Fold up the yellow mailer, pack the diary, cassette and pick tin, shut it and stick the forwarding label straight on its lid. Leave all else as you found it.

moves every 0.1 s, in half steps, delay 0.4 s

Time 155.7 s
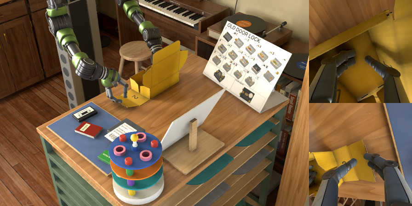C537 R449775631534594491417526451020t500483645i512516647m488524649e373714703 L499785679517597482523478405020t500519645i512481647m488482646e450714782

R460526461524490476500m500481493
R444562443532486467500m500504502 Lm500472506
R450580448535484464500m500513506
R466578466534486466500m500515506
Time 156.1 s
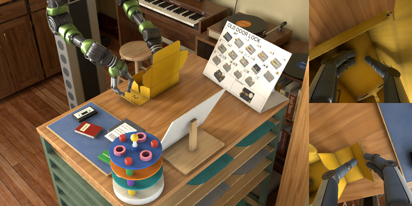C537 R452770635522595478412510453013t500483645i512516647m488510644e372714707 L499785679517597482523478405020t500519645i512481647m488482646e450714782

R486554486524490476500
R499532501
R510514513506498494500
R519500521
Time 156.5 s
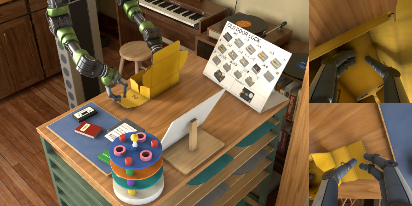C537 R446779628539592497419532451012t500483645i512516647m488509645e375712695 L499785679517597482524478405020t500519645i512481647m488482646e450714782

R529468528497500497500 Lm500472505
R534434534494500494500
R540408542491500492500
R544398549490500490500
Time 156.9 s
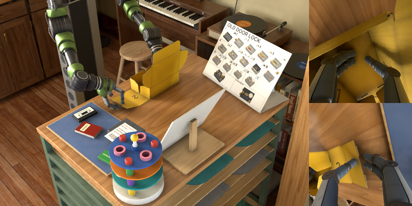C537 R445784628547588506424543451015t500483645i512516647m488515646e376711691 L499785679517597482524479405020t500519645i512481647m488482646e450714782

R549402556490500490500
R556410563490500490500
R564422569490500487500
R572436576490500487500m500498499
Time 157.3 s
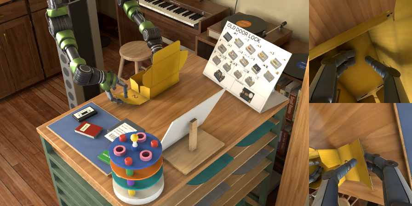C537 R451774633549587503425544450016t500483645i512516647m488517647e374713700 L499785679517597482523478405021t500519645i512481647m488481646e450714782

R577454581490500487500m500497499
R582472585490500487500
R582500585491500489500
R573514577493498490500m500497499
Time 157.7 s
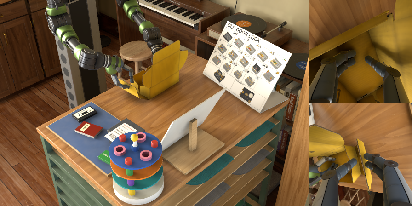C537 R460760643554584498428544447017t500483645i512516647m488518647e371714708 L499785679517597482524478405021t500519645i512481647m488481646e450714782

R537494539
R494458497
R460430461497500497500
R444424445497500497500m500499500
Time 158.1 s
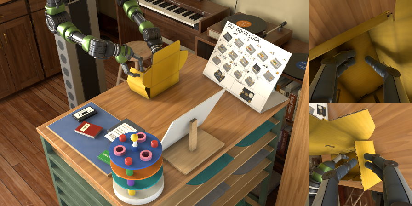C537 R473756656559581493430546445016t500483645i512516647m488516646e368715713 L499785679517597482524478405021t500519645i512481647m488481646e450714782

R454444455
Rm500500501
Rm500501501
Rm500501500
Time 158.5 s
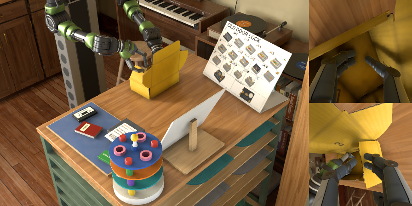C537 R472750656561579492432546443015t500483645i512516647m488515646e367715713 L499785679517597482524478405021t500519645i512481647m488481646e450714782

hold
R500500500
R484508485497496500500t500492500i500508500m500509500
R454522458493488501500t500483500i500516500m500517500
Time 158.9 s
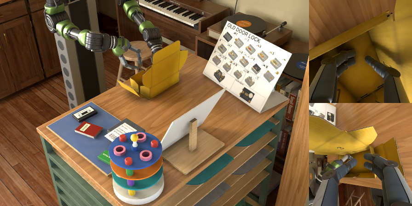C537 R468745652561579491432546443015t500483645i512516647m488515647e367715713 L499785679517597482524478405021t500519645i512481647m488481646e450714782

R424536432490482502500t500485500
R407544415487476502500 Lm500472505
R400548411486474503500
R399548409486474503500
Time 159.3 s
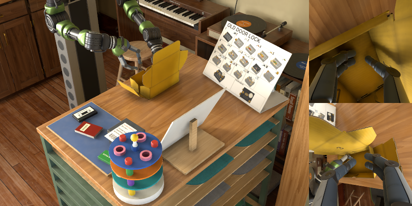C537 R465746650561579491433545441030t500475646i512523647m488523647e368715713 L499785679517597482524478405021t500519645i512481647m488481646e450714782

R404558415487476504500
R414574425490478504500
R433596440496482504500
R454616458503488503500
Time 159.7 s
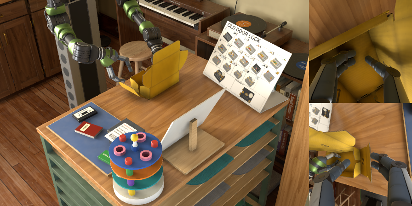C537 R450753636562579494442540429048t500466646i512532647m488532646e370714705 L499785679517597482524478405021t500519645i512481647m488481646e450714782

R484604485507490499500
R517562517511490494500
R541518541514488489500
R554490556517488486500
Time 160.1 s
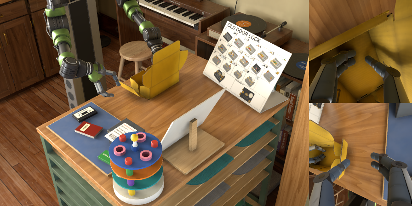C537 R438767625561579498449537422049t500466646i512532647m488532646e372712694 L499785679517597482524478405021t500519645i512481647m488481646e450714782

R559482560520486483500
R559482563522484480500
R559488563524484479500
R559494566525484477500
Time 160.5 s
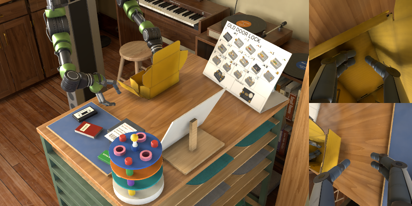C537 R444773631566575509457547422049t500466646i512532647m488532646e374711689 L499785679517597482524478405021t500519645i512481647m488481646e450714782

R559500566522486480500
R559502569517488486500
R557504570508496497500
R555502570494504511500
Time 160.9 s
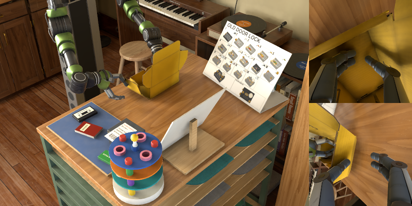C537 R452771640572566522468559426048t500467645i512532647m488532646e377710687 L499785679517597482524478405021t500519645i512481647m488481646e450714782

R550502569485512521500
R543506562475518529500
R533516555472522531500
R522526541471522533500t500498501
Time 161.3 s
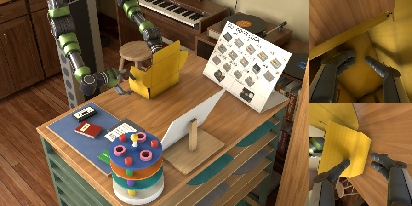C537 R461772651573562529474565428048t500467645i512532647m488532646e379711690 L499785679517597482524479405021t500519645i512481647m488481646e450714782

R510528527475520529500
hold
Lm500473505
Rt500501500
